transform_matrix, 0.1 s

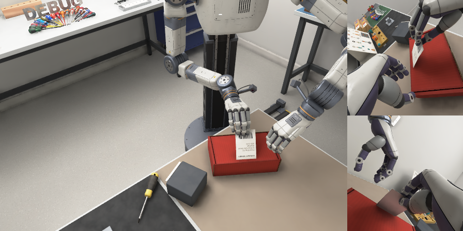R 513 -26 155, 74 3 -67, 67 6 74, 0, tips 15 42 124, 20 53 125, 4 53 125, -12 51 121, -28 51 109. L 567 78 146, -7 -2 -100, -32 95 0, 40, tips 15 -19 124, 21 -74 126, 4 -75 125, -13 -76 122, -27 -77 109. Base. Camera 1159 -273 864, -74 -1 -68, 6 100 -7
right matrix: -0.058 0.669 0.741 0.513 0.998 0.055 0.028 -0.026 -0.022 0.741 -0.671 0.155; gripper: 0.000; thumb: 0.015 0.042 0.124; index: 0.020 0.053 0.125; middle: 0.004 0.053 0.125; ring: -0.012 0.051 0.121; little: -0.028 0.051 0.109
left matrix: -0.944 -0.323 -0.068 0.567 -0.322 0.946 -0.022 0.078 0.071 0.001 -0.997 0.146; gripper: 0.040; thumb: 0.015 -0.019 0.124; index: 0.021 -0.074 0.126; middle: 0.004 -0.075 0.125; ring: -0.013 -0.076 0.122; little: -0.027 -0.077 0.109
base: 0.000 0.000 0.000

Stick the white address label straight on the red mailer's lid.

right matrix: -0.058 0.669 0.741 0.500 0.998 0.055 0.029 -0.025 -0.021 0.741 -0.671 0.139; thumb: 0.016 0.055 0.119; index: 0.020 0.043 0.121; middle: 0.005 0.047 0.122; little: -0.028 0.052 0.109
left matrix: -0.944 -0.324 -0.068 0.566 -0.324 0.946 -0.022 0.059 0.071 0.001 -0.997 0.147; ring: -0.013 -0.075 0.122
